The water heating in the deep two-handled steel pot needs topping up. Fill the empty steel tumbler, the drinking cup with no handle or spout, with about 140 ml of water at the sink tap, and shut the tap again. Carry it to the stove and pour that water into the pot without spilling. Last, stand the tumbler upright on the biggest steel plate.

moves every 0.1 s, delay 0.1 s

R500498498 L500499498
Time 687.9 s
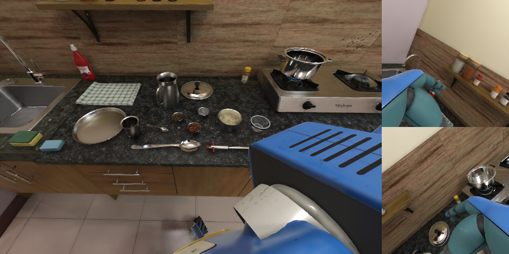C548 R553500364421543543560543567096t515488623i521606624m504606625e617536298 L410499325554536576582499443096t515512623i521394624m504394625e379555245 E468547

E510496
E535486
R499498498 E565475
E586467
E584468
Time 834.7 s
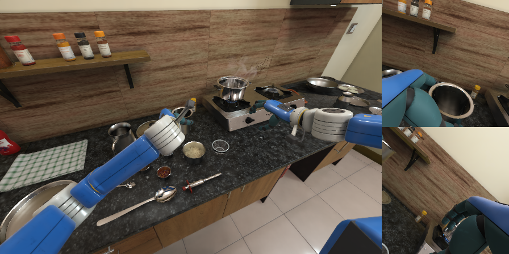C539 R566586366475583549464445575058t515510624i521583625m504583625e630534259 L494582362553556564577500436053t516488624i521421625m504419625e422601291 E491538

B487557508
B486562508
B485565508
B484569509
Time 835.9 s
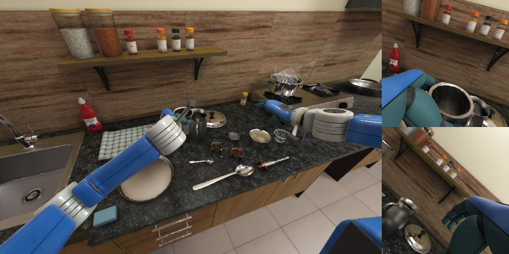C539 R568585367476584549464445575058t515510624i521583625m504583625e635534260 L496582363554555564576499435053t516488624i521421625m504419625e428601292 E491538

B491542505
B492534505
B494525504
B496515502
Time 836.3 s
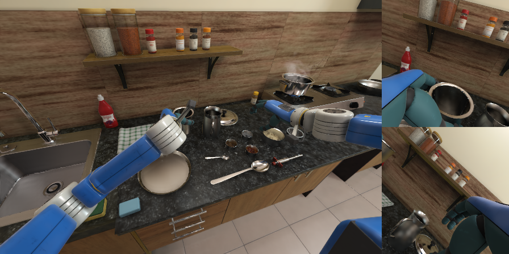C539 R568585367476584549464445575058t515510624i521583625m504583625e635534259 L496582363554555564576499435053t516488624i521421625m504419625e427601292 E491538

hold
hold
hold
hold
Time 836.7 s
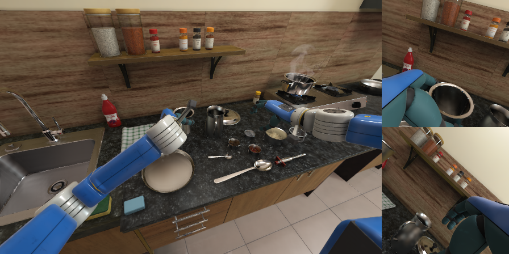C539 R568585367476584549464445575058t515510624i521583625m504583625e632534259 L496582363554555564576500435053t516488624i521421625m504419625e425601291 E491538

hold
hold
hold
hold
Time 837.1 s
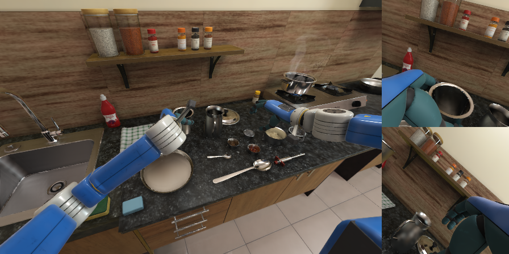C539 R567586367476584549464445575058t515510624i521583625m504583625e631534259 L495582363554555564576500436053t516488624i521421625m504419625e423601291 E491538

hold
hold
L497503498
L493508496
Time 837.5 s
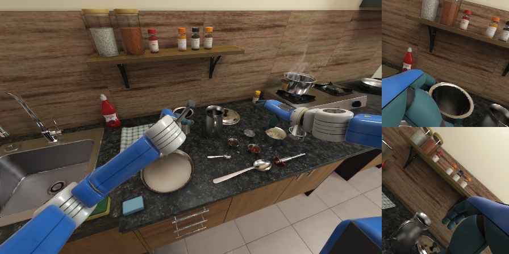C539 R567586367476584549464445575058t515510624i521583625m504583625e631534259 L495582363554555564576500436053t516488624i521421625m504419625e423601291 E491538

L486517494
L481523492500501500500
L476532490e474516473
L474537488500501500500e470516468
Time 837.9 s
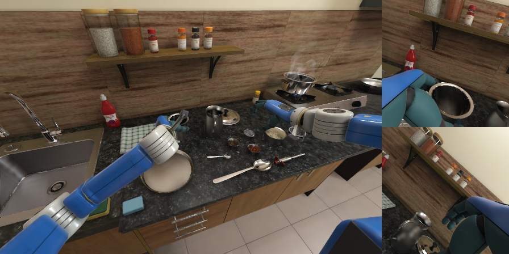C539 R567586367476584549464445575058t515510624i521583625m504583625e631534259 L490590361554555563576500435053t516488624i521421625m504419625e419605286 E491538

L473540488500501500500e471516465
L474540489500501500500e474515464
L477540491500501500500e478513466
L481539492e482510469
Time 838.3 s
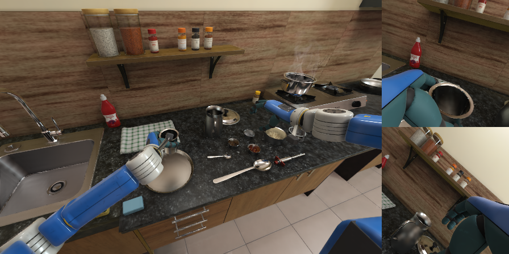C539 R567586367476584549464445575058t515510624i521583625m504583625e632534259 L480606357555555563575500434053t516488624i521421625m504419625e408611272 E491538

L487539494e488510474
L491538496e494510478
L496535497e499510483
L498531498e501508487
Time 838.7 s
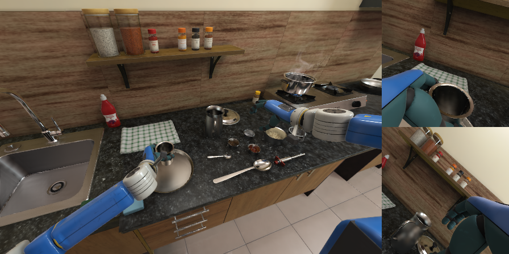C539 R567585367476584549464445575058t515510624i521583625m504583625e632534259 L476622355555555562575500434053t516488624i521421625m504419625e403615261 E491538

L500526499
L499521499
L499515499
L499510499
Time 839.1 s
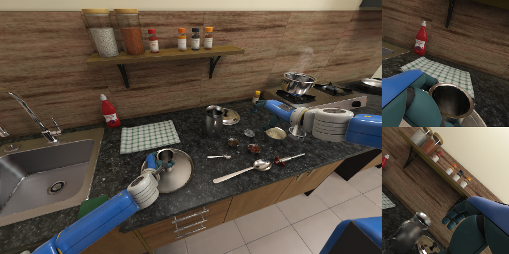C539 R567586367476584549464445575058t515510624i521583625m504583625e632534259 L475632355555556562575500434053t516488624i521421625m504419625e404618257 E491538

L500506499
L499503499
hold
hold
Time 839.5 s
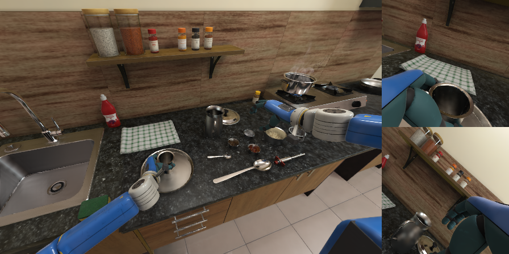C539 R567585367476584549464445575058t515510624i521583625m504583625e632534259 L475635355555556562575500434053t516488624i521421625m504419625e404619255 E491538

hold
L500500499
L500501499
hold
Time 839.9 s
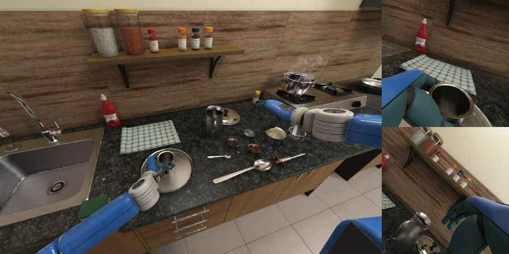C539 R567585367476584549464445575058t515510624i521583625m504583625e632534259 L476635355555555562575500434053t516488624i521421625m504419625e404619255 E491538

hold
L499500499t500492500i500505500m500503500
L499499499t499500500i499500500m500501500
Lt500502500i500498500m500498500
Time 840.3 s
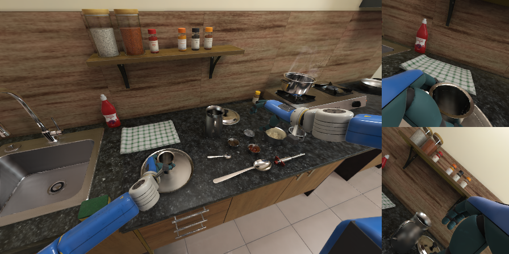C539 R567585367476584549464445575058t515510624i521583625m504583625e632534259 L475635355555555562575500434054t516488625i521420625m505419625e404620255 E491538

L499498499t500504500i500496500m500496500
L499498498t500510500i500489500m500489500
L498497497t499521499i500478500m500479500
L496497495t499520498m500480500
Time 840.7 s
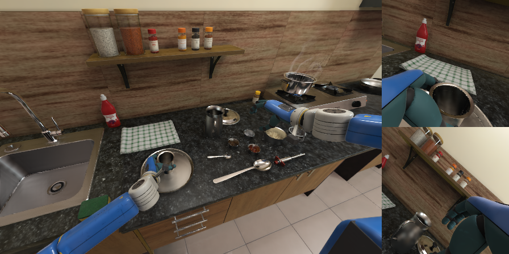C539 R567585367476584549464445575058t515510624i521583625m504583625e632534259 L475635355555556562575500434069t516495625i521412626m504411626e404620255 E491538

L494497494
L491497491i500496499
L489496488e488495492
L487493485
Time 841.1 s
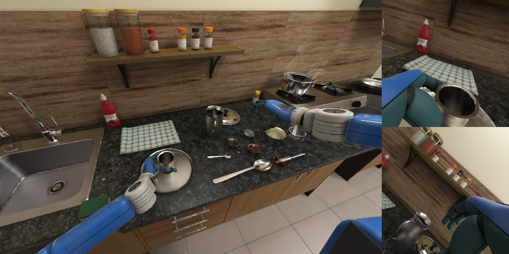C539 R567585367476584549464445575058t515510624i521583625m504583625e632534259 L473634352555556562575500434096t515512623i521396625m504394626e402619253 E491538

L485489483
L481484482
L479478483
L476471487e476481492
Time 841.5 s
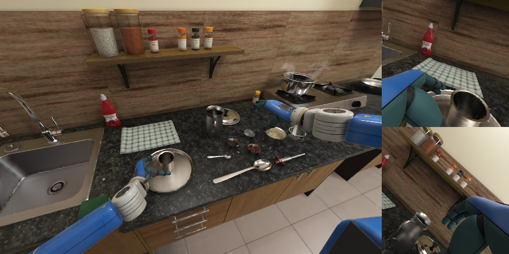C539 R567585367476584549464445575058t515510624i521583625m504583625e632534259 L467630346555556562575500434096t515512623i521394624m504394626e396617248 E491538

L476467492e475477497
L477467496
L481471498
L486478499
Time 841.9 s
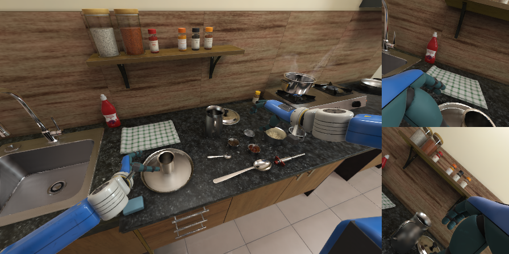C539 R568585367476584549464445575058t515510624i521583625m504583625e632534259 L458618343555556562575500434096t515512623i521394624m504394626e387609246 E491538

L491484499
L495492499
L498496499
hold
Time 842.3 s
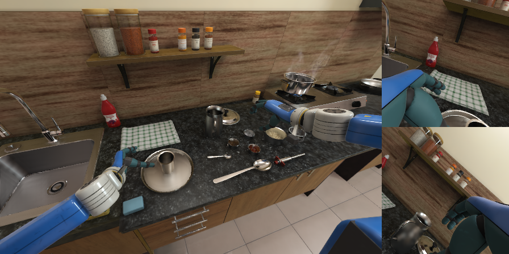C539 R568585367476584549464445575058t515510624i521583625m504583625e632534259 L455613343555556562575500434096t515512623i521394624m504394626e384605246 E491538

hold
hold
hold
hold
